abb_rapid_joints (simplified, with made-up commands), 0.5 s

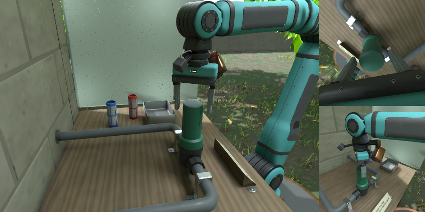R joints -6 -22 114 0 88 138, 433 40 220, 0 0 -100, 75 -66 0, 79. Camera 718 520 452, -33 -86 -38, -93 36 0
MoveAbsJ [-6.1,-21.6,113.7,0.2,87.8,137.5], v10, fine, tool0;
g_MoveTo 79.0;

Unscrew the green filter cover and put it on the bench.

MoveAbsJ [-6.1,-21.8,117.2,0.1,84.5,137.5], v80, fine, tool0;
